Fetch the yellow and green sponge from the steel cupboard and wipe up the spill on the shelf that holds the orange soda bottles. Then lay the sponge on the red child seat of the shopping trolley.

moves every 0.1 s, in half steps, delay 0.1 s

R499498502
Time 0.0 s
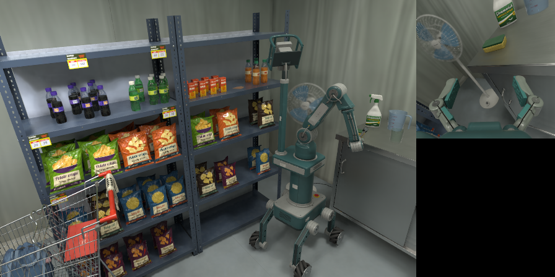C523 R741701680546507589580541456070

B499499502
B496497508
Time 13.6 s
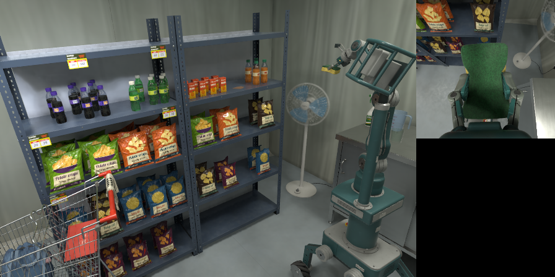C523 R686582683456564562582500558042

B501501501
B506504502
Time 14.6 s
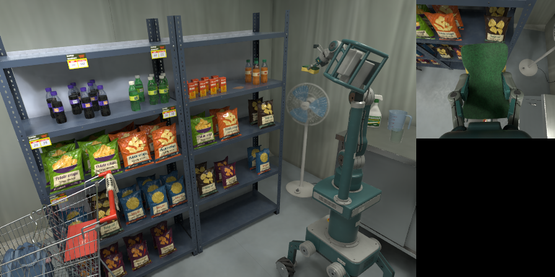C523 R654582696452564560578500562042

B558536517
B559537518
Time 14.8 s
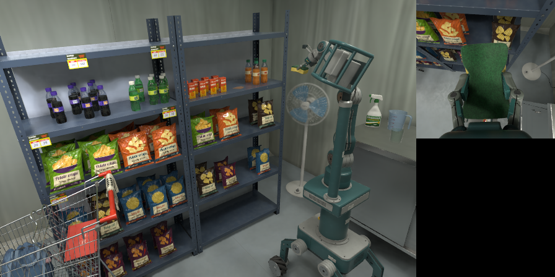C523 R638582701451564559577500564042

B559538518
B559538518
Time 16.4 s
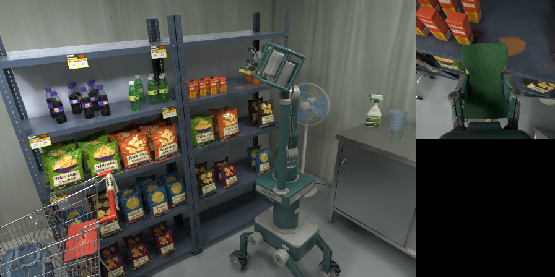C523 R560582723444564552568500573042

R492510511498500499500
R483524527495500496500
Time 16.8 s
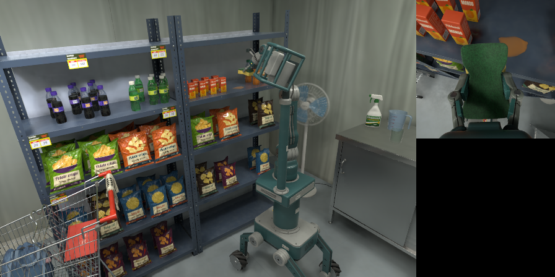C523 R557586727445567550568501573042

R458550561493502492500
R460548562495502494500
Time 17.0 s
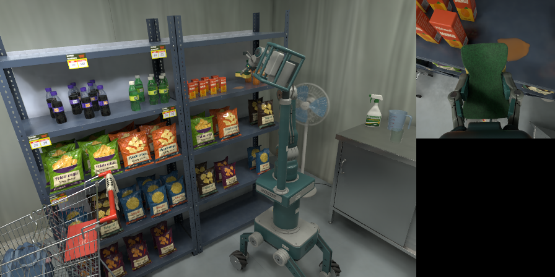C523 R551593735448570549569500573042

R461546561495502494500
R462542562495500494500
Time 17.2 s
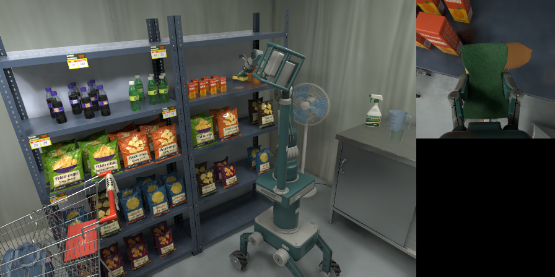C523 R548597740450572548569500572042

R465538561496500495500
R466536560495502496500
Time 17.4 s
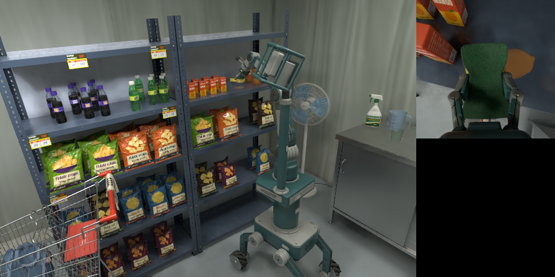C523 R543603748452575546569500572042

R472530549495502496500
R478522536
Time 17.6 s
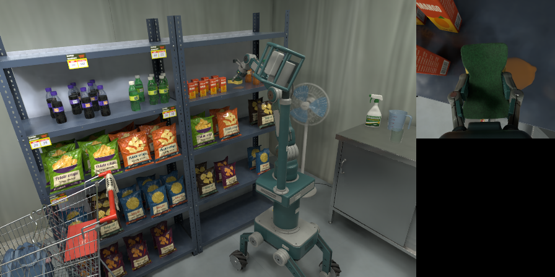C523 R540606753453576545570500572042

R491508519
R498500506500500500500
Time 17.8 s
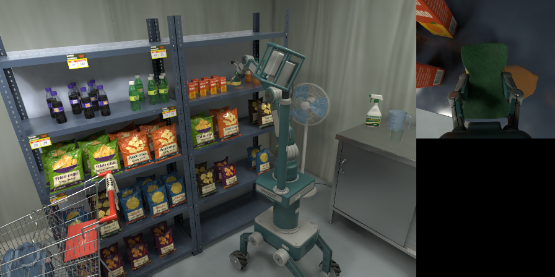C523 R538609757454577545570500572042

hold
hold
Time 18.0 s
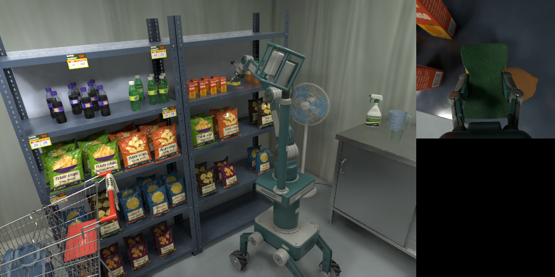C523 R538609757454577545570500572042

hold
hold
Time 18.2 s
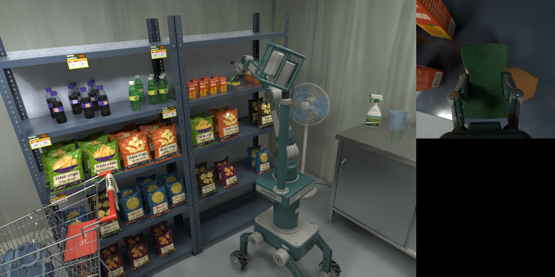C523 R538609757454577545570500572042

R504496498
R505494496
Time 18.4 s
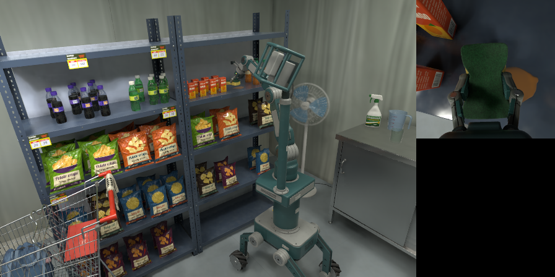C523 R538609757454577545570500572042

hold
hold
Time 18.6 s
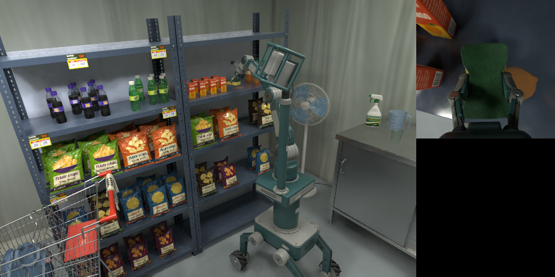C523 R538608757454577545570500572042

hold
R502516501
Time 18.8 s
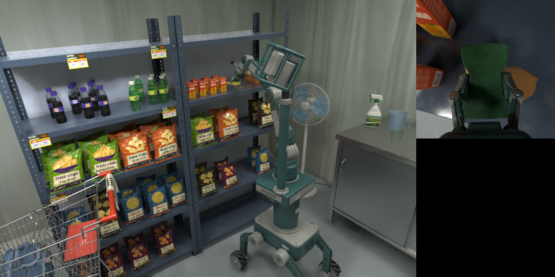C523 R538608757454577545570500572042

R500534503
R501542506
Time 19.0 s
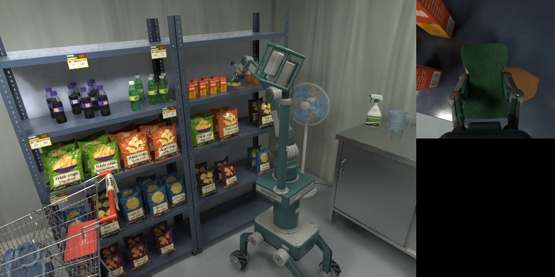C523 R538611757454577545570500572042

R507538508
R522524514
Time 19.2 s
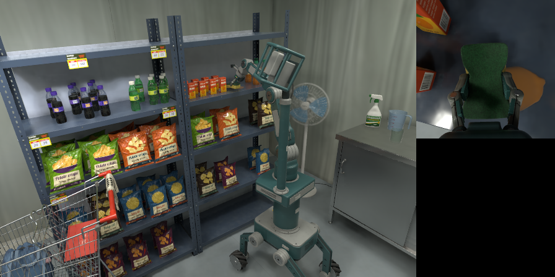C523 R538617758454577545570500572042

R537508520
R546502526
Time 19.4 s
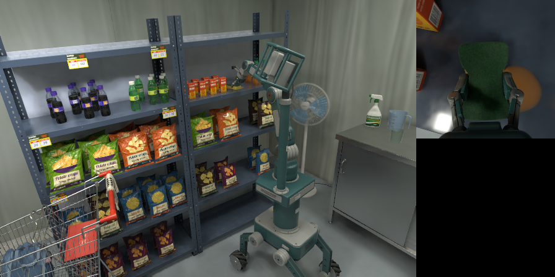C523 R541618760454576545570500572043

R547500527
R547500527
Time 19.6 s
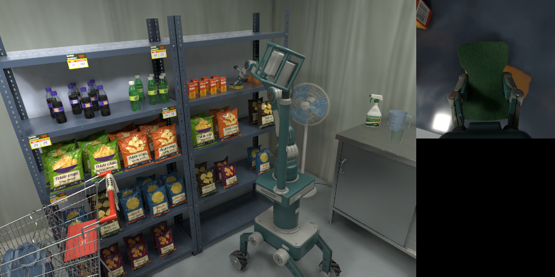C523 R546618763454576545570500572043

R548500525
R548500525
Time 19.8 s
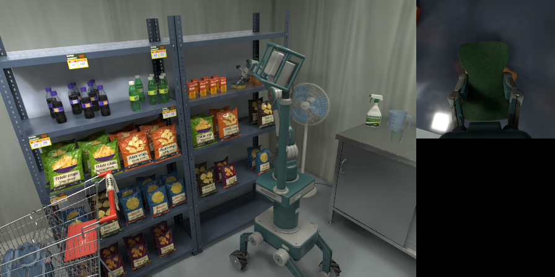C523 R551618766454576545570500572043

R546500521
R539500504
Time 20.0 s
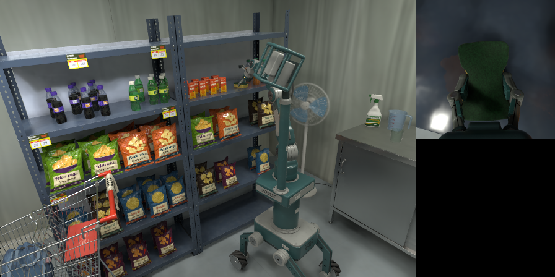C523 R555618768454576545570500572043

R526500484
R494498471
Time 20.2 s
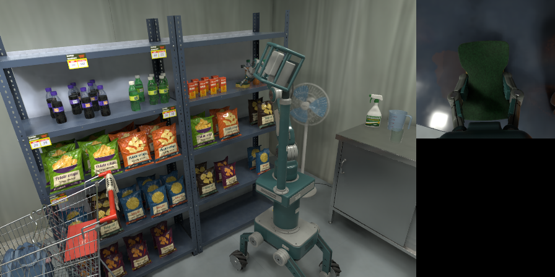C523 R558618767453576545570500572043

R463498466
R447500464
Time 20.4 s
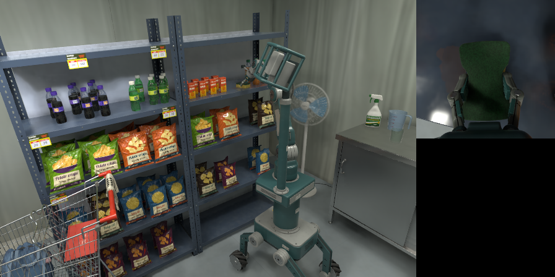C523 R556618765454576545570500572043

R444500464
R443500463
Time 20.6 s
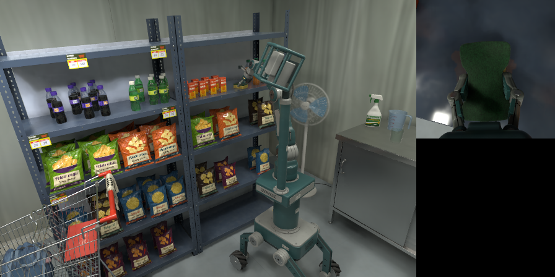C523 R549618760454576545570500572043

R445494463
R463470463
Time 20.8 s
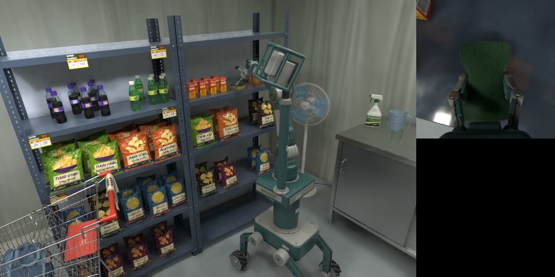C523 R544618758454576545570500572043

R487446461
R518440444503500502500
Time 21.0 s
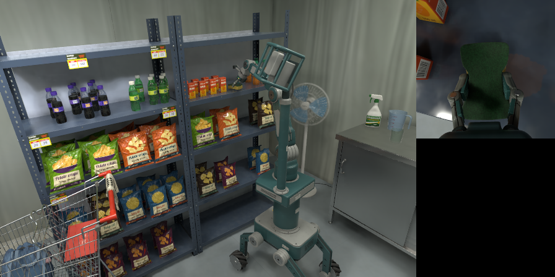C523 R541613753454577545570500572042

R544454426504500505500
R560466410504500505500
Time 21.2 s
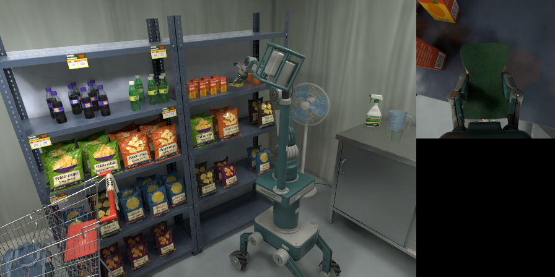C523 R545608745453575546570500572042

R561474406504500505500
R562474404505500506500
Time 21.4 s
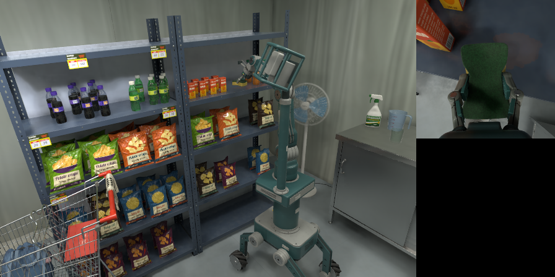C523 R551605735451573547570500572042

R563474407504498505500
R562470409505498504500
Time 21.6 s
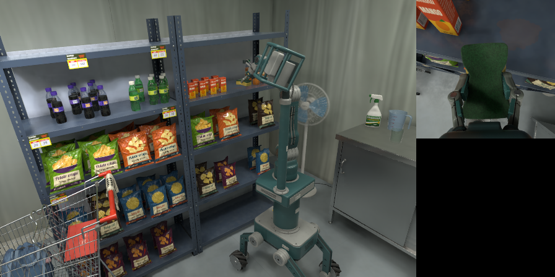C523 R556603728450572549570500572042

R558470414505500504500
R550472428502500504500
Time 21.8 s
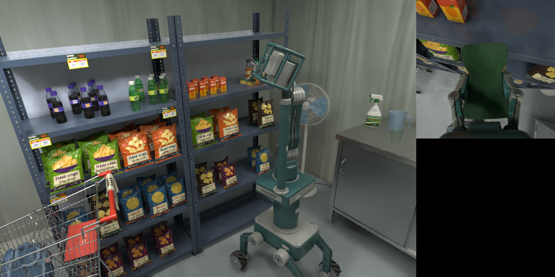C523 R562600718448570550569500572042

R538480448500500503500
R519488474502500501500
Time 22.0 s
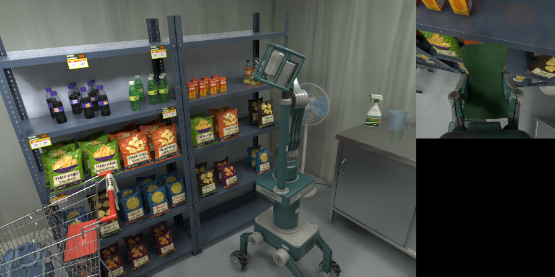C523 R567598711447568551570500572042

R508494493
hold
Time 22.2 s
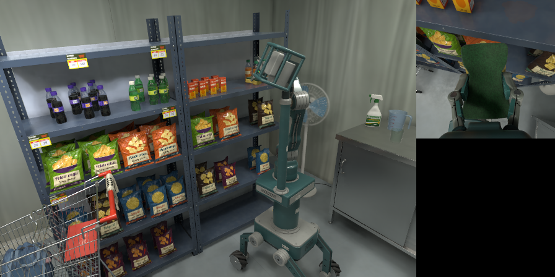C523 R569597708447568551570500572042

hold
R502498501
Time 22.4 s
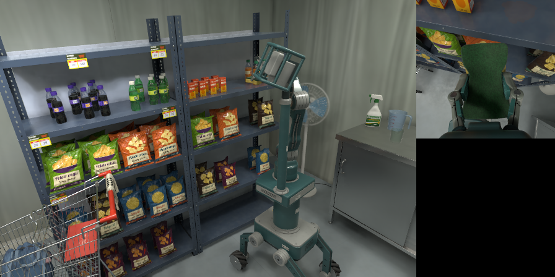C523 R569597708447568551569500572042

hold
R502498501
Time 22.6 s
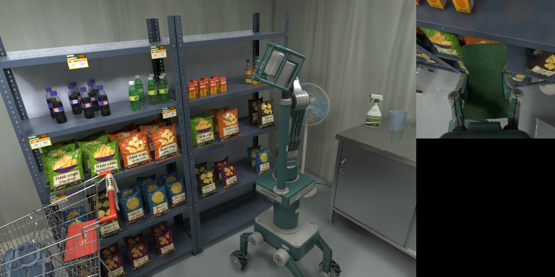C523 R569597708447568551569500572042

R500498503
hold
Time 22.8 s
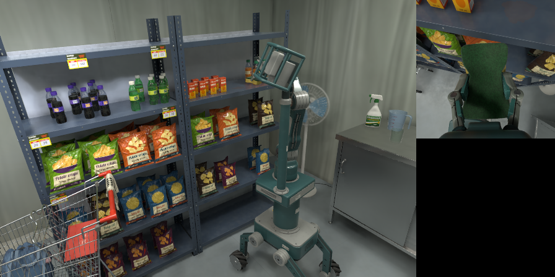C523 R569597709447568551569500572042

hold
hold
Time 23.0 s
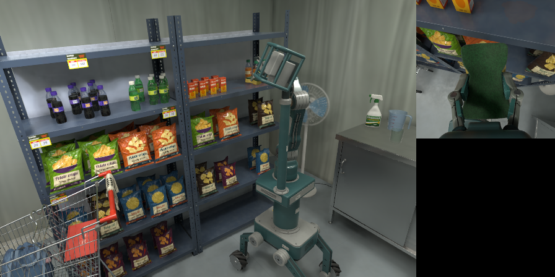C523 R568597709447568551569500572042

B500501501
B502505504
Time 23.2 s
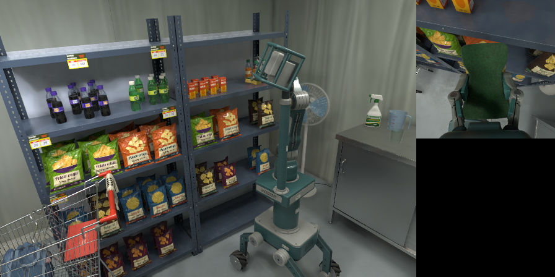C523 R568597709447568551569500572042

R503498500 B504511508
B507517512
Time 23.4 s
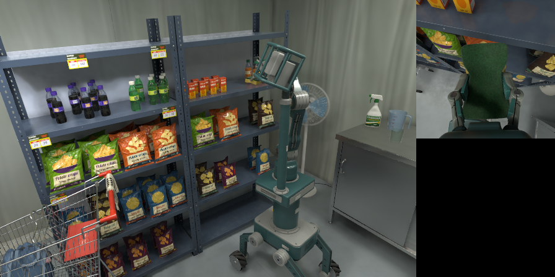C523 R566597708447568550569500573042

B509523516
B511529520
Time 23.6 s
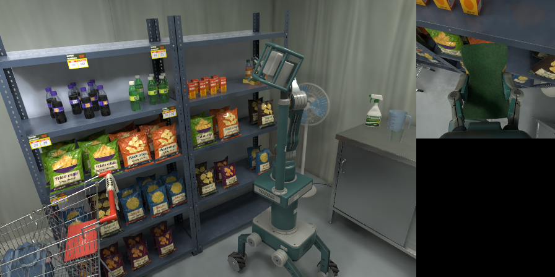C523 R560597706445568549567500574042

B513534524
B515539528
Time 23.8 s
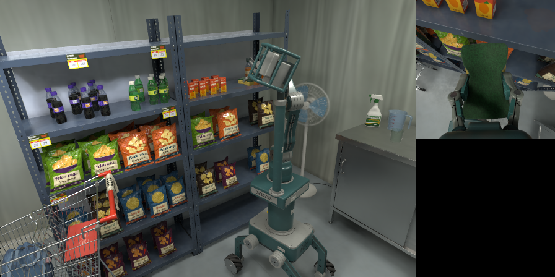C523 R550597701444568547564500577042

B517543531
B518548534
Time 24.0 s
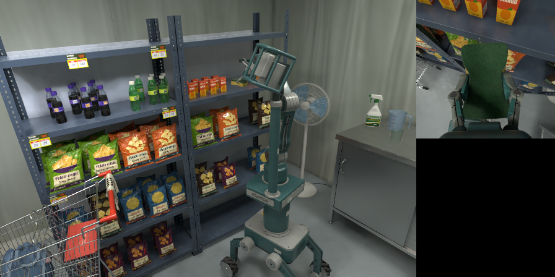C523 R540597697442568545562500579042

B519552537
B521556540
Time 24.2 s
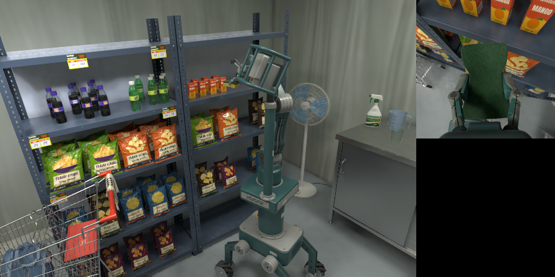C523 R526597689440568542557500582042

B522560543
B523563545
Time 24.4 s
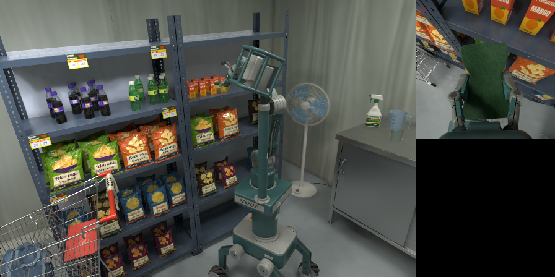C523 R505597677437568537551500586042

B523565546
B524567547
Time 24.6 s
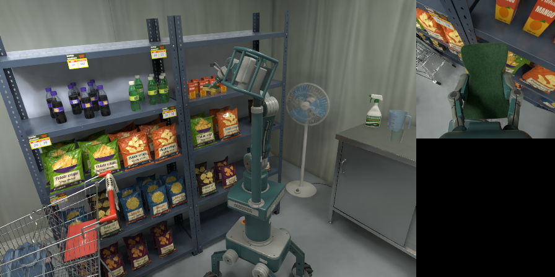C523 R488597665435568533545500589042

B524569549
B525570550
